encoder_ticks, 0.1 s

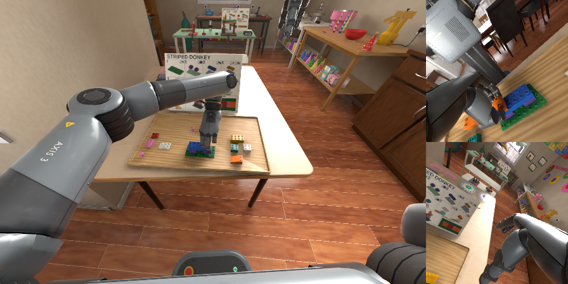R joints 109 65 -66 62 -102 95 -145, 642 -242 1153, 0 0 -100, 95 -30 0, 96, tips 17 -13 122, 29 106 123, 6 107 125, -18 107 121. L joints 93 22 -82 62 126 -109 -126, 527 3 797, -1 2 -100, 99 -14 -1, 25, tips 17 -25 123, 25 -67 124, 6 -67 124, -14 -43 57. Torso joints 469. Base. Camera 127 -4 1224, 68 -3 -73, -5 -100 0
3285,2792,1301,2754,891,3125,403,96,17,-13,122,29,106,123,6,107,125,-18,107,121,3101,2300,1120,2759,3484,807,612,25,17,-25,123,25,-67,124,6,-67,124,-14,-43,57,469,0,0,2048

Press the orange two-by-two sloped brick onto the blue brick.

3285,2786,1299,2743,889,3123,398,96,17,-13,122,29,106,124,6,107,125,-18,107,121,3089,2287,1114,2742,3476,810,602,11,20,-51,114,24,-55,121,6,-54,119,-13,-43,57,468,0,0,2048
